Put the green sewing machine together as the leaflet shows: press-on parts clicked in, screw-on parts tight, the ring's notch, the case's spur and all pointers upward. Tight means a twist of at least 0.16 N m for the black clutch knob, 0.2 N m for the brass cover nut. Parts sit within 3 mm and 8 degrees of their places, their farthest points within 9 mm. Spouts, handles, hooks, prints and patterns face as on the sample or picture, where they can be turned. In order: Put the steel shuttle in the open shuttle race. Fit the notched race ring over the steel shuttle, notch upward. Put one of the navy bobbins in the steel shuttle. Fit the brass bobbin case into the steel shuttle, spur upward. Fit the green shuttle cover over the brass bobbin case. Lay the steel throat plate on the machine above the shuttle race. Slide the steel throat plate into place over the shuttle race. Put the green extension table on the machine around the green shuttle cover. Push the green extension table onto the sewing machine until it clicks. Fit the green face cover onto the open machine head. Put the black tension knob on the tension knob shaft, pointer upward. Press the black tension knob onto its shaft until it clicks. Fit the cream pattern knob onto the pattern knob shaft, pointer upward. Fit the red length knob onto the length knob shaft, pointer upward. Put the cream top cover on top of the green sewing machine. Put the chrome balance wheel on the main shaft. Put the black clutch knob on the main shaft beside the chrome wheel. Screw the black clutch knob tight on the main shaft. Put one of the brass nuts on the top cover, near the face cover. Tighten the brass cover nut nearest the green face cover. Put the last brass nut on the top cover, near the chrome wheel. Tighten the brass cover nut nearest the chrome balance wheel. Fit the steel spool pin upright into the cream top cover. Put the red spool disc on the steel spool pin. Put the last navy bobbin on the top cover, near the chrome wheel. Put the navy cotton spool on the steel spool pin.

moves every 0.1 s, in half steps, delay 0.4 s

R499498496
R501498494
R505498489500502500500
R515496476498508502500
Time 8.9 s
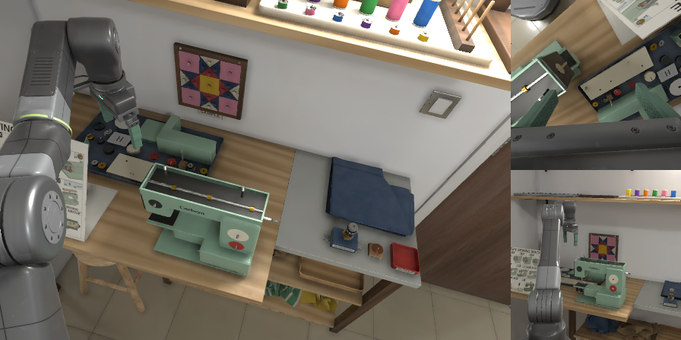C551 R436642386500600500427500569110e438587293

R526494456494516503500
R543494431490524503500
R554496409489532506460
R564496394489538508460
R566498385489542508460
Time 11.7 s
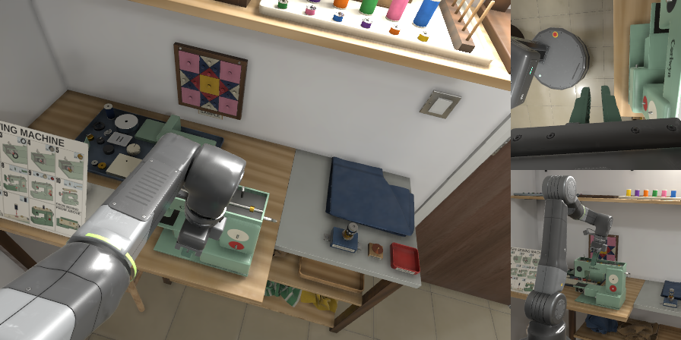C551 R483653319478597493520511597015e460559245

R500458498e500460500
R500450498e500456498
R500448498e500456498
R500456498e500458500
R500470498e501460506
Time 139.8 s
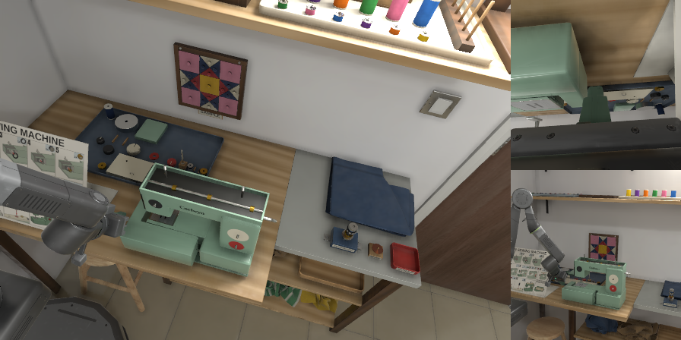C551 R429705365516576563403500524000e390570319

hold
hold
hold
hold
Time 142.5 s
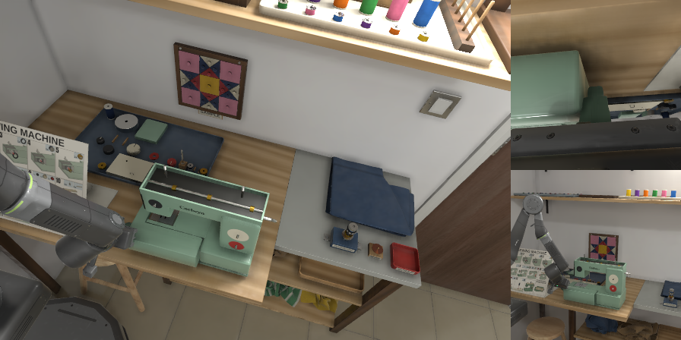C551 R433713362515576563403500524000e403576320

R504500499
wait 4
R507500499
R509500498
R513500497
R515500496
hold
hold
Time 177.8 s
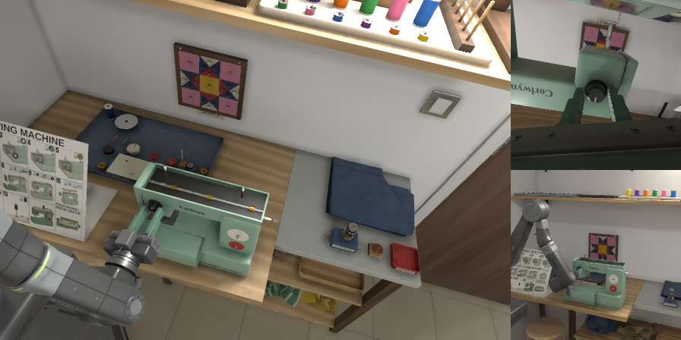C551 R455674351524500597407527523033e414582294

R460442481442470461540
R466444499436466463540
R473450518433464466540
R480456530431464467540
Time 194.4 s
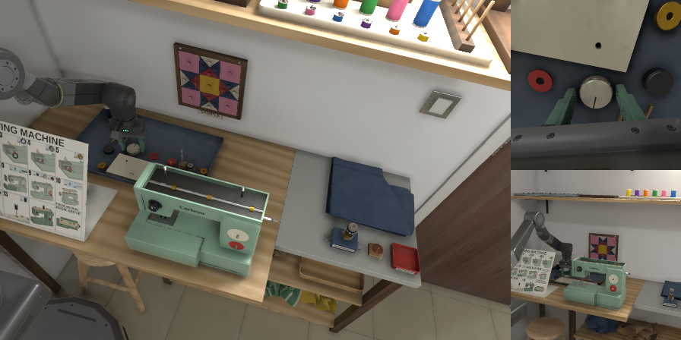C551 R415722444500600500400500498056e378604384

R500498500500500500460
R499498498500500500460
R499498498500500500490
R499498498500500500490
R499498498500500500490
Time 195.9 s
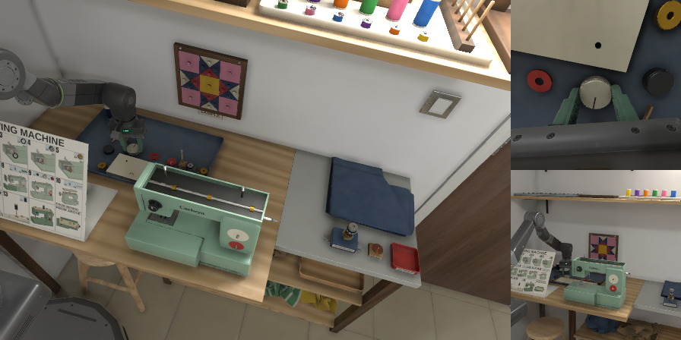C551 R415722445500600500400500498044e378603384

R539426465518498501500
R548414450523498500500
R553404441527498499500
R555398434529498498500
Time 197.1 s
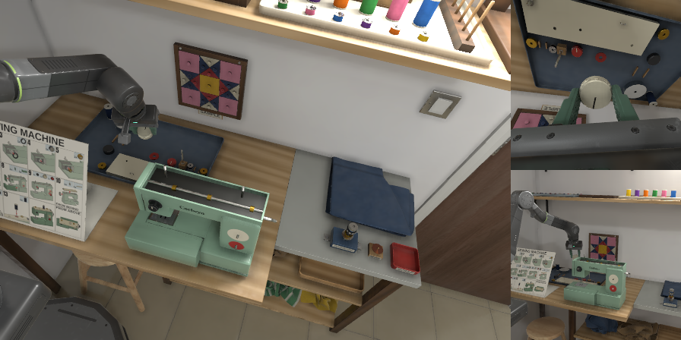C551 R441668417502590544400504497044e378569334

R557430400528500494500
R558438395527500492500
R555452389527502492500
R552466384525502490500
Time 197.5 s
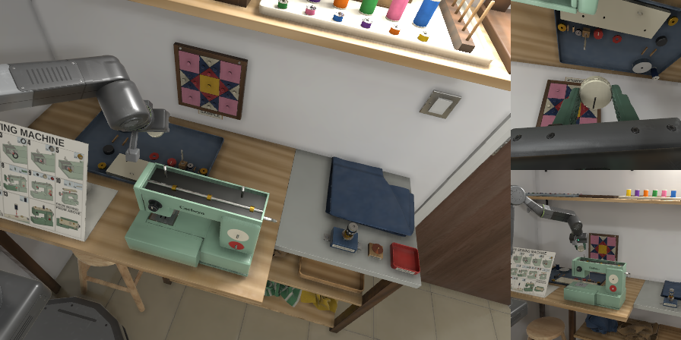C551 R454649399506576564400508499044e375565319

R551482380525502490500
R551498380525502490500
R552516381527504492500
R554532387528504491500
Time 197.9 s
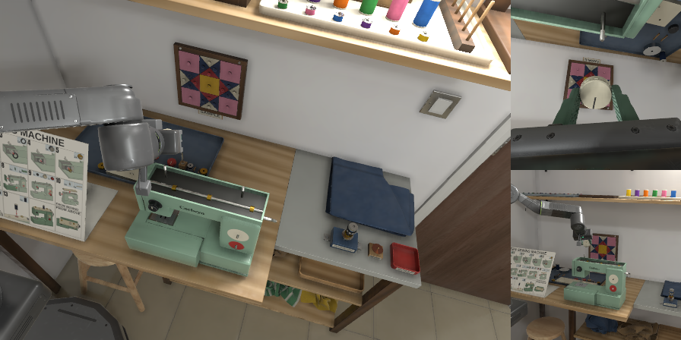C551 R465638378510563577401513502044e375564312

R558550399529502492500
R561568412529502492500
R566584431529504492500
R566594449528504491500
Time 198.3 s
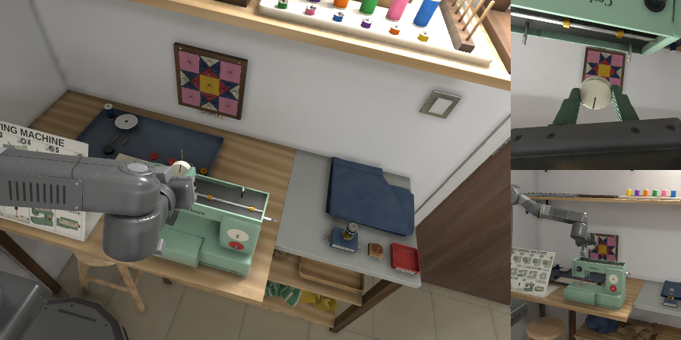C551 R477637352515546587402519507044e384566304

R561602465527504492500
R554604478525504493500
R544592494521504494500
R535576506515504493500
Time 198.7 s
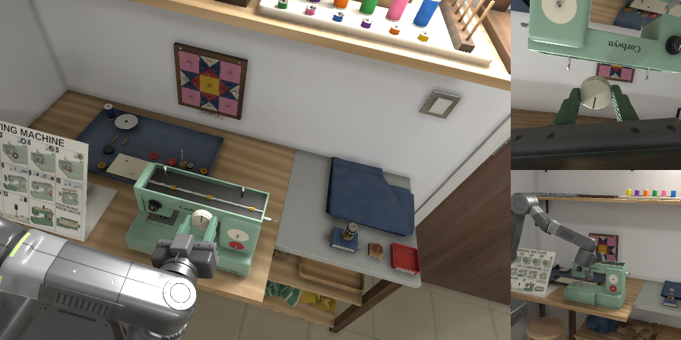C551 R492654331520522596404523515044e414582290

R523550517509504495500
R515528526
R507510525
R502502516500500500500
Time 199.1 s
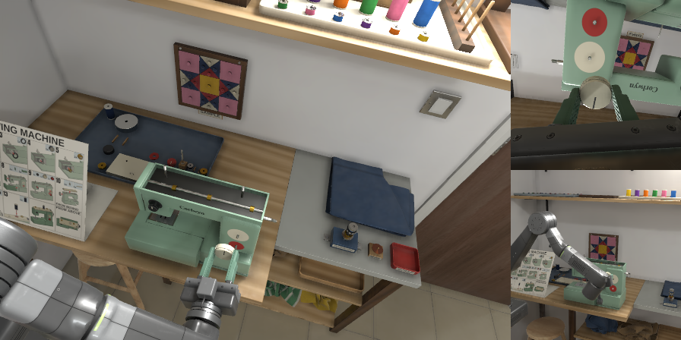C551 R504675327523504597406525521044e433601284

R501498507
hold
hold
hold
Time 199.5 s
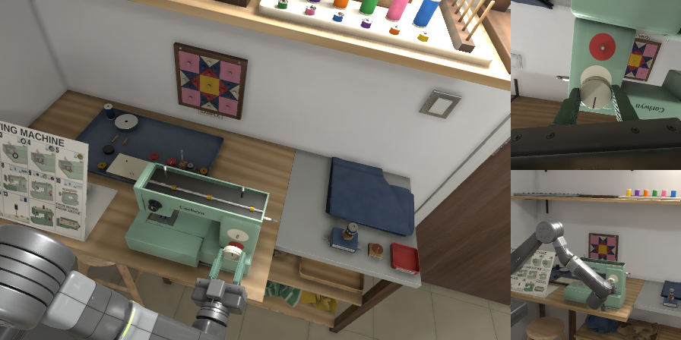C551 R507680331524500597406526523044e436604285

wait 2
R497500502
R495500504
hold
R498498501
hold
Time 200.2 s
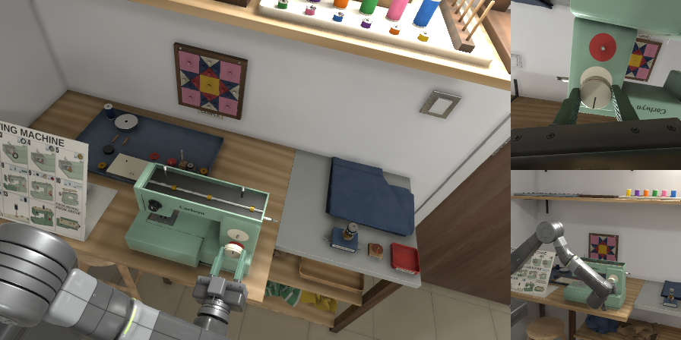C551 R507680332524500597406526523044e436605286

hold
R499498506
R501498512502500499500
R503496513
R501496512500500497500
R501498512
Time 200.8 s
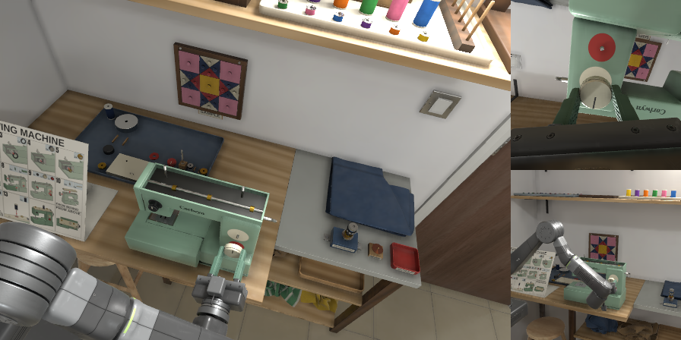C551 R507680332524500597406526523044e436604286

R500498513
R500500513
R501498512
R502498509
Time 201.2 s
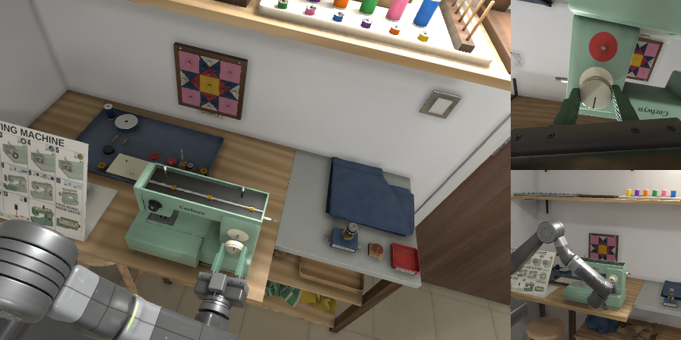C551 R508680335524499597407527523044e437605287

R501498507
R499500506
R499500506
hold
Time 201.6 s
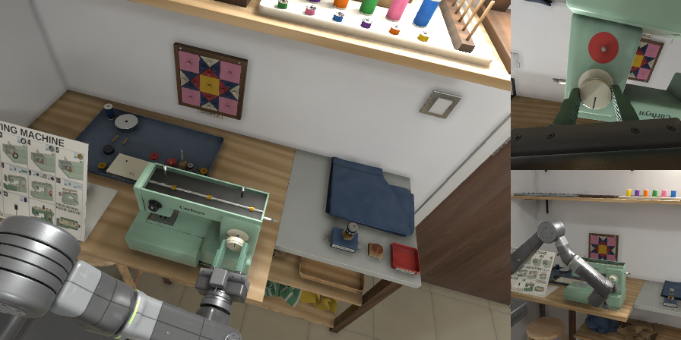C551 R508680337524499597407527523044e437605288

R498498504
R499498506
R499498506
R499498506
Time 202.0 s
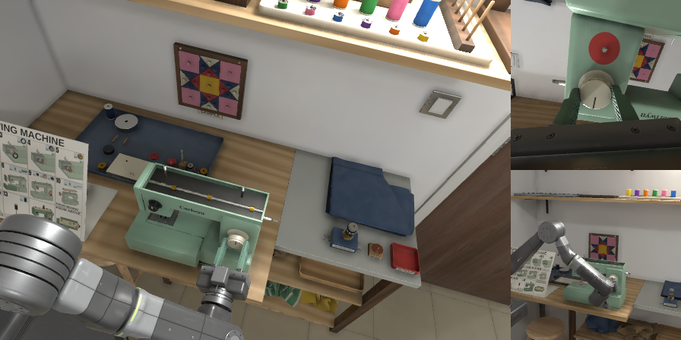C551 R509680338524499597407527523044e437605289

R501498507
R502498509
R501500507
hold
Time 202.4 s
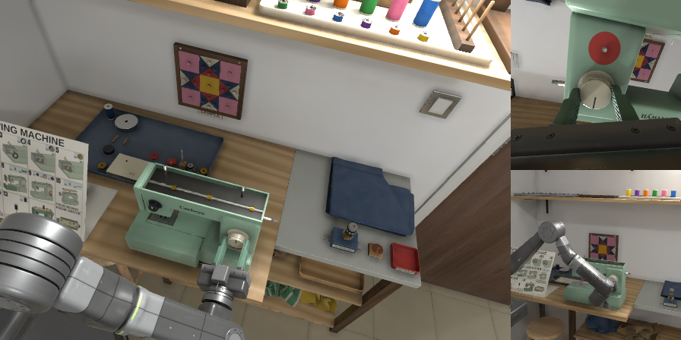C551 R509680339524499597407527523044e437605290

R500498503
R501498504
R499498506
hold
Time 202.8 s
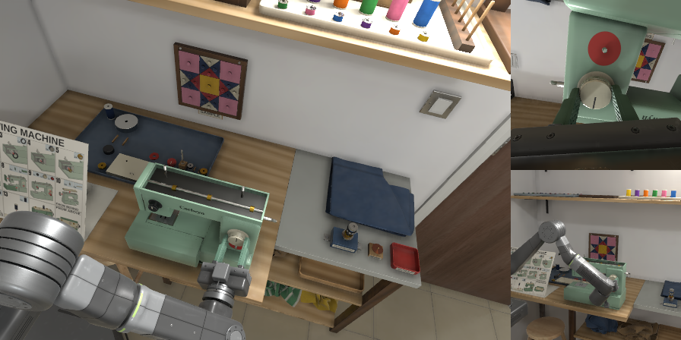C551 R509680340524499597407527523044e437605290

hold
R499500506
R501500507
R503500510
R503500513
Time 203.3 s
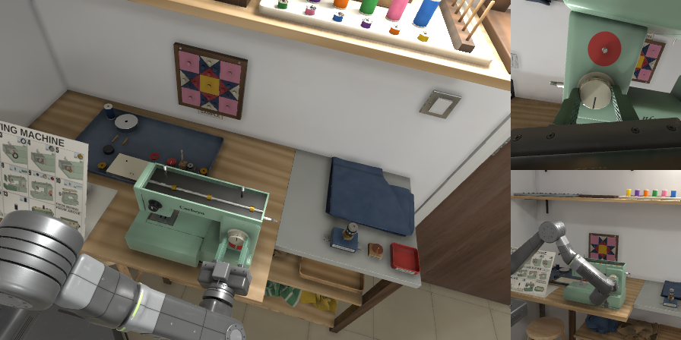C551 R509680341524499597407527523044e437605290

R502502516
R505502519
hold
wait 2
R505504519
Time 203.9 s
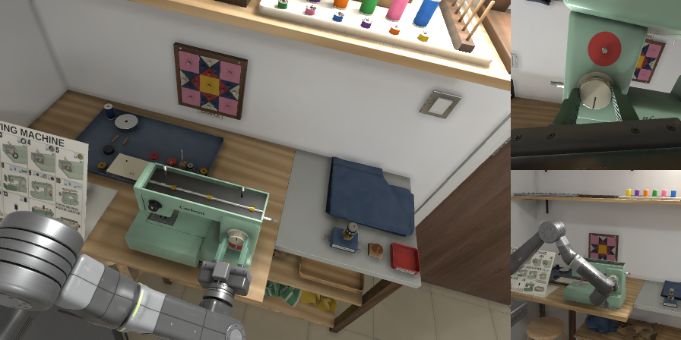C551 R509680341524499597407527523044e438605291

R506504521
hold
hold
hold
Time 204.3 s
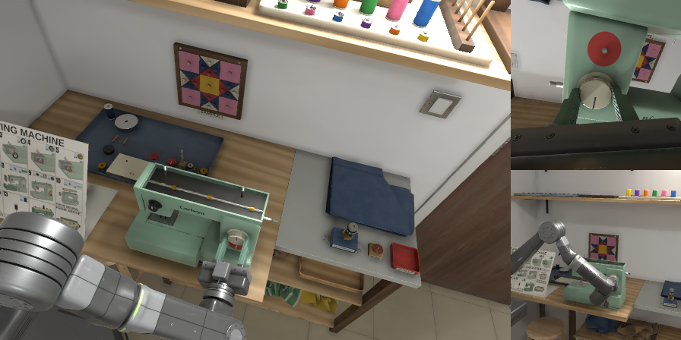C551 R509680341524499597407527523044e438605291

R505504516
R503502510
R502500506
R500498503500500500510
R500498503
hold
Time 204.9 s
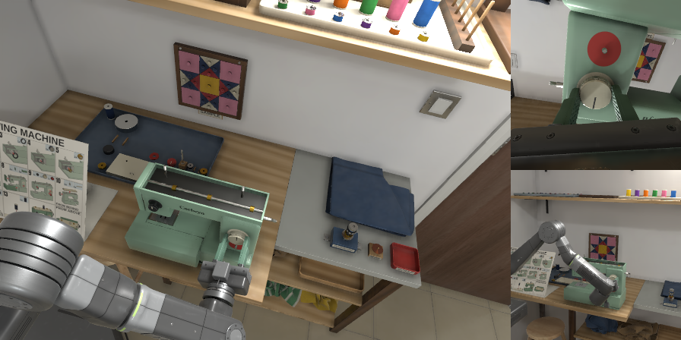C551 R509680341524499597407527523044e438605291

hold
R498500501
R494500492
R491498482
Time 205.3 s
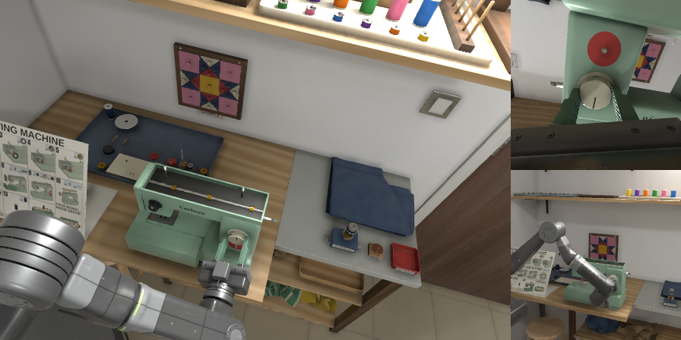C551 R509680341524499597406527523054e438605291

R487494464
R483488455497500500500
R478472462494498499500
R471450479491494502500
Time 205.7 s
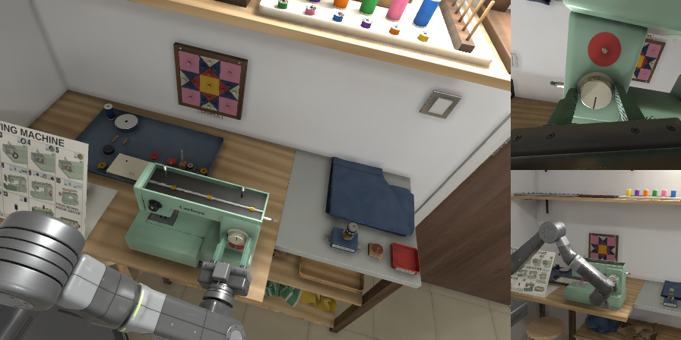C551 R509680339524499597407527523054e437605290

R462424494486492501500
R452402504481490502500
R442392520477486503500
R438394538471484502483
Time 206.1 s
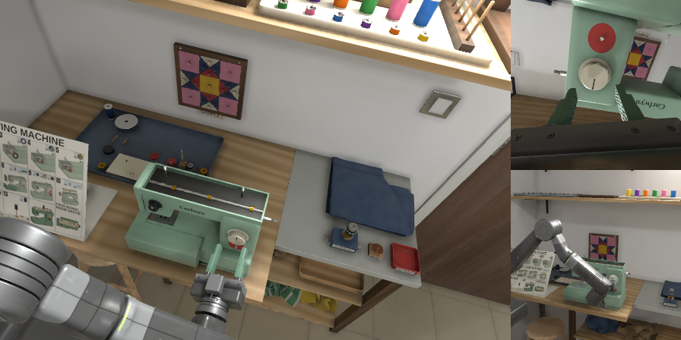C551 R505674331522503597406527521054e432599286

R439406562467482503500
R443420587465480504500
R451442606464480503500
R455462618466482501500
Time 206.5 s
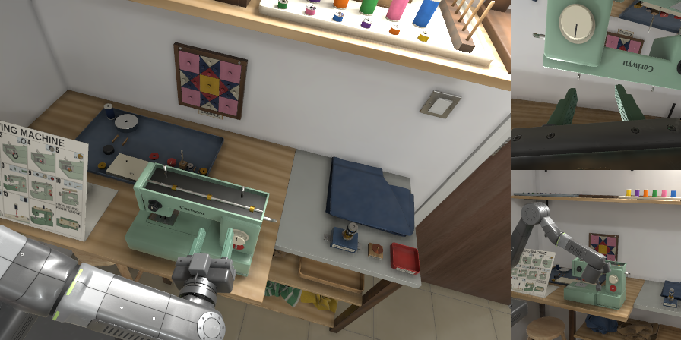C551 R493652335513520597404528507054e413581293

R460482625466484499500
R461498626466486496500
R461514626465486494500
R459526623465486491500
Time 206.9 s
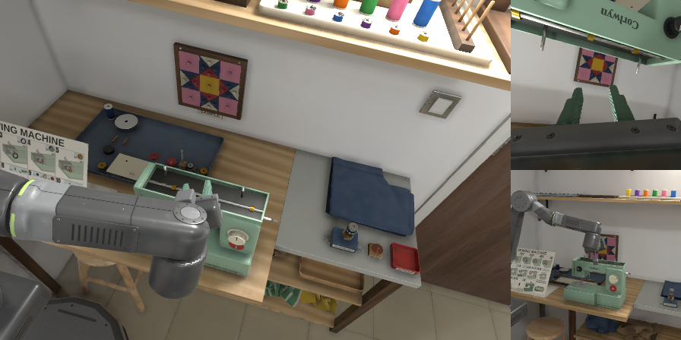C551 R483640353501542591404526489037e400573302

R457542617464488490500
R456556613463488488500
R457570604463486485500
R459582595462486484500
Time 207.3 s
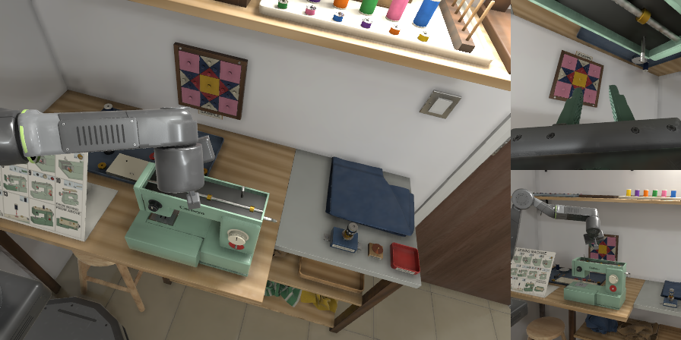C551 R474642384492567574408523470037e392570318

R462592585463486485500
R463600579463484488500
R467608571464484490500
R468612563464486490500
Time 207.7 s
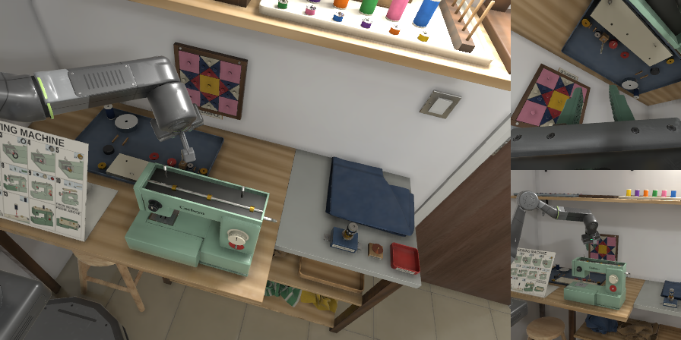C551 R465656407494586551414521454037e392574334

R468612553465486491500
R467610546468488495500
R473600536474490495500
R477588526478492494500
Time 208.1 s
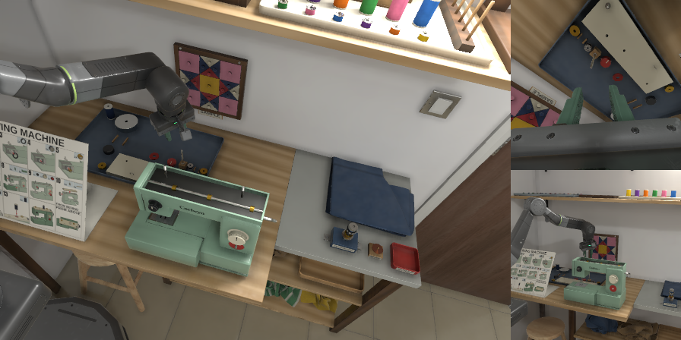C551 R458680423497597525421513440037e394585354

R484570515485496497500
R489554509492498499500
R494532502
R496516498
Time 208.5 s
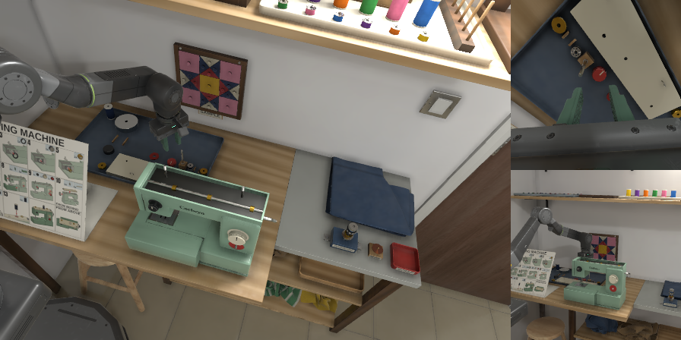C551 R453702431499600504427502432037e396599371

hold
R499500498
hold
hold
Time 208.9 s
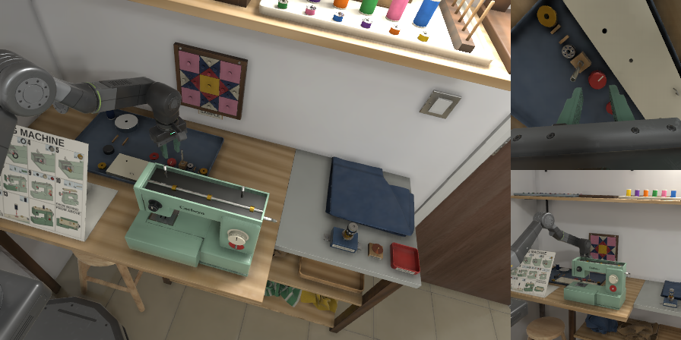C551 R451711433500600500428500431037e397604375

hold
hold
R498496497
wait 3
R498504497500494500500
R496512498500490500500
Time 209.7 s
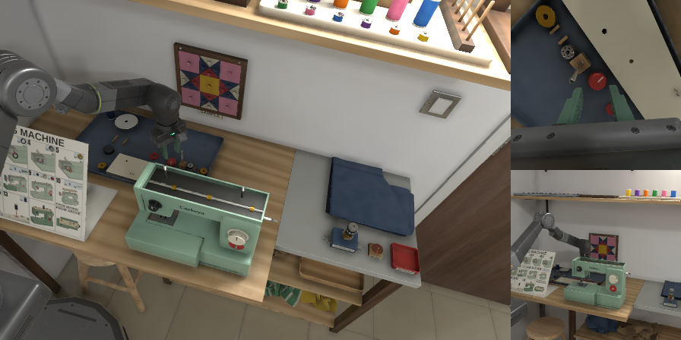C551 R451711432500600500427500431037e397603375

R496526498502490499500
R496538498502490499500
R498540497
R499536498
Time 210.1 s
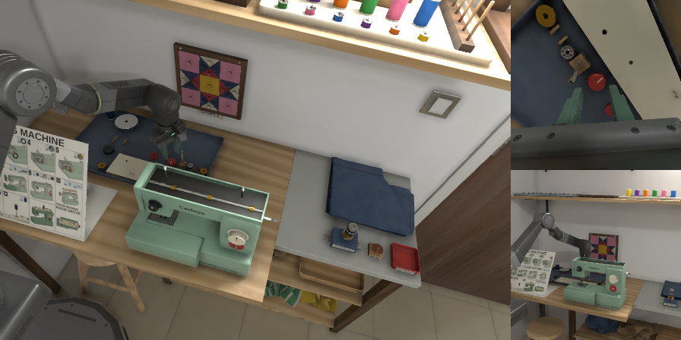C551 R451712432500600500430500428037e397604376

R499522498
R499512498
hold
hold
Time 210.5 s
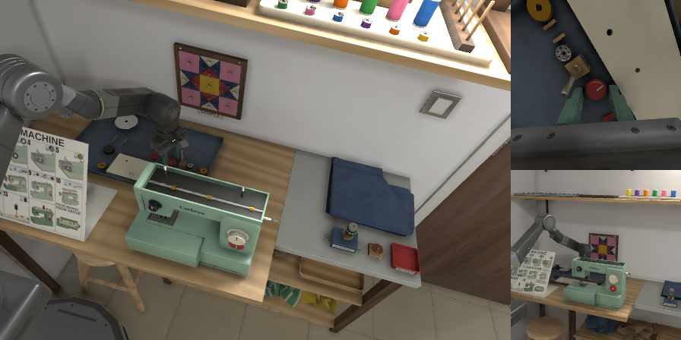C551 R451720432500600500433500425037e398607377

R497498500500500500463
hold
hold
hold
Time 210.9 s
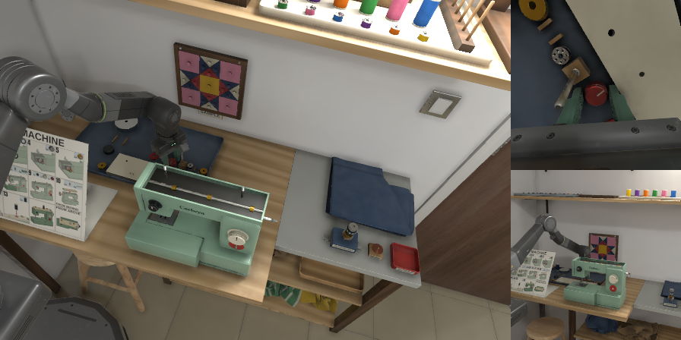C551 R451722432500600500433500425037e399609378

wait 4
R499490498
R499478498
R499454498
R499436498
R499426496500502500500
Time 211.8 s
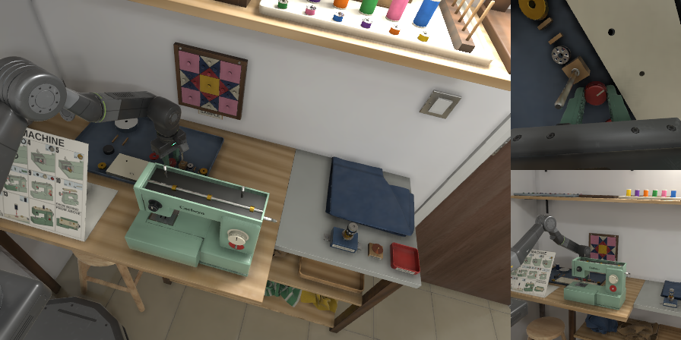C551 R451722432500600500433500425030e399609378

R498426491501506502500
R499424483505514509500
R498424471507522515500
R500410457512530521500
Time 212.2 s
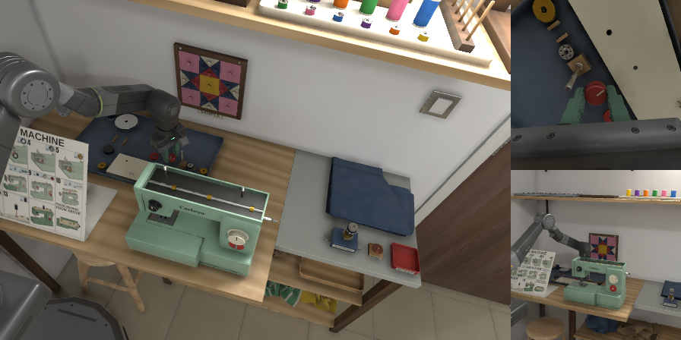C551 R451712432500600501433500426030e396603374

R497396447515538529500
R498384438516542533500
R500382434518544537500
R502382428519546541500
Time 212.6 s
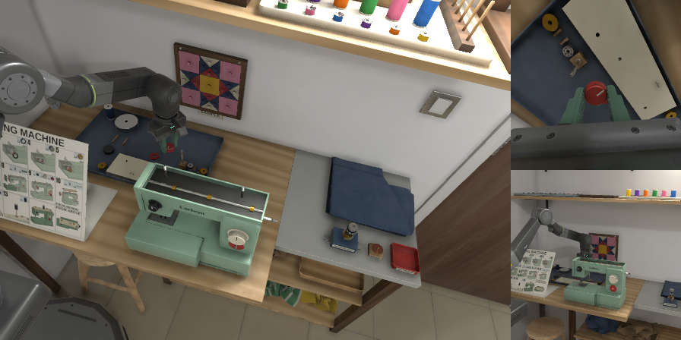C551 R451698429494600504426498432030e396596368

R507386421519546544500
R515394415519546544500
R521402410520546545500
R528412402518546547500
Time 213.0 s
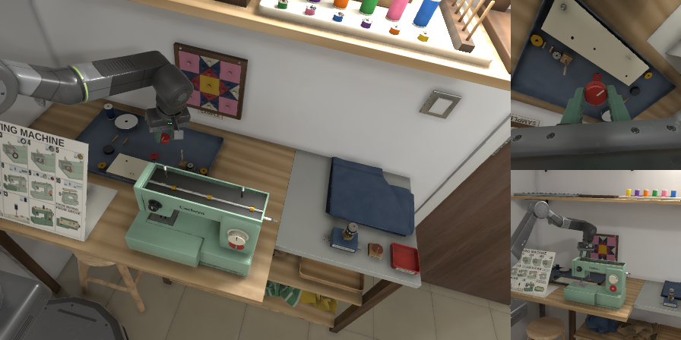C551 R451671414473593524410484461030e397582347

R535424395518546547500
R538438389518546547500
R540452385517544548500
R541468380515544549500
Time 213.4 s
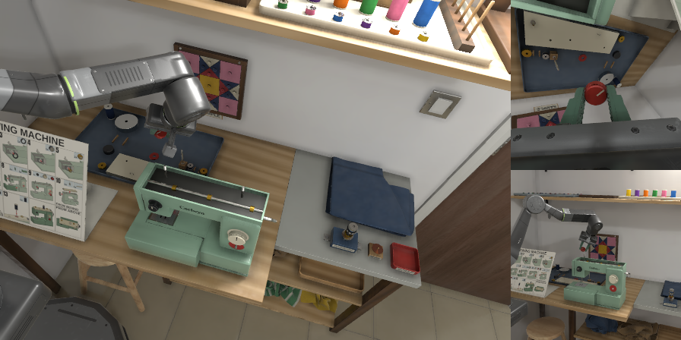C551 R456649396457576549411457488030e399576329

R542486379514544550500
R544506380512544551500
R545526384513544553500
R548548395514544555500
